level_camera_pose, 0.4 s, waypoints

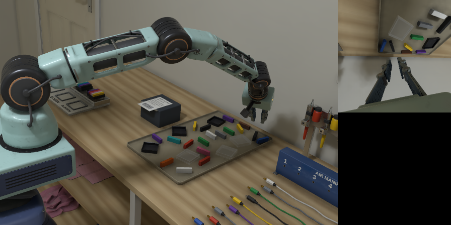R 361 672 1331, 23 79 57, -92 0 39, 22. Base. Camera 1533, 3 45 89, 100 -6 0
R590668583523579557408500539022 B500500500

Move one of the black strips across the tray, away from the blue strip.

R591670584524578558407501538022
